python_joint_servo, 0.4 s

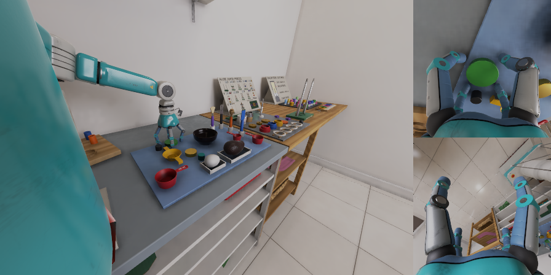R joints 88 88 -62 104 -70 103 130, 410 -389 353, 0 0 -100, 1 100 0, 126, tips 0 -73 123, 72 0 123, 0 72 123, -72 0 123. L joints 14 80 -29 86 -98 72 -14, 366 588 21, 0 0 -100, 94 -33 0, 75, tips 0 44 123, 44 0 123, 0 -44 123, -44 0 123. Torso joints 427. Base. Head 50 25. Camera 136 70 293, 58 69 -42, 76 -64 0
right.servo_j([1.531, 1.527, -1.082, 1.823, -1.228, 1.805, 2.276])
right.gripper.move(0.126)
right.move_thumb(0.000, -0.073, 0.123)
right.move_index(0.072, 0.000, 0.123)
right.move_middle(0.000, 0.072, 0.123)
right.move_ring(-0.072, 0.000, 0.123)
left.servo_j([0.237, 1.399, -0.503, 1.508, -1.718, 1.260, -0.250])
left.gripper.move(0.075)
left.move_thumb(0.000, 0.044, 0.123)
left.move_index(0.044, 0.000, 0.123)
left.move_middle(0.000, -0.044, 0.123)
left.move_ring(-0.044, 0.000, 0.123)
torso.move(0.427)
base.move(0.000, 0.000, 0.000)
head.move(0.870, 0.437)

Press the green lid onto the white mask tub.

left.servo_j([0.239, 1.399, -0.503, 1.507, -1.719, 1.260, -0.250])
left.gripper.move(0.065)
left.move_thumb(0.000, 0.036, 0.123)
left.move_index(0.036, 0.000, 0.123)
left.move_middle(0.000, -0.036, 0.123)
left.move_ring(-0.036, 0.000, 0.123)
